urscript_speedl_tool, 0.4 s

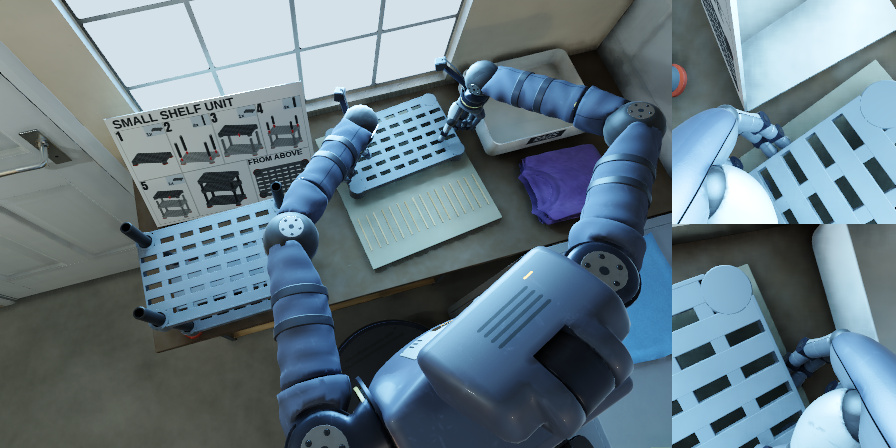R 288 1035 623, -35 84 -42, 50 55 67, 58, tips 15 10 125, 23 83 125, 6 83 126, -10 40 66, -21 39 59. L 39 1024 524, 43 88 19, 82 -47 32, 72, tips 15 -3 124, 24 -91 125, 7 -90 125, -10 -40 66, -21 -39 60. Base. Camera 1976, 0 94 34, 100 0 0

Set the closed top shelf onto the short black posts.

speedl(in_tool([0.000, 0.000, 0.000, 0.00, 0.00, 0.00]), a=5) # right
rq_move(101) # right
set_thumb([0.000, 0.000, 0.000]) # right
set_index([0.000, 0.000, 0.000]) # right
set_middle([0.000, 0.000, 0.000]) # right
set_ring([0.000, 0.000, 0.000]) # right
set_little([0.000, 0.000, 0.000]) # right
speedl(in_tool([0.005, 0.005, -0.006, 0.01, 0.02, 0.01]), a=5) # left
rq_move(65) # left
set_thumb([0.000, 0.000, 0.000]) # left
set_index([0.000, 0.000, 0.000]) # left
set_middle([0.000, 0.000, 0.000]) # left
set_ring([0.000, 0.000, 0.000]) # left
set_little([0.000, 0.000, 0.000]) # left
set_base([0.000, 0.000, 0.000])
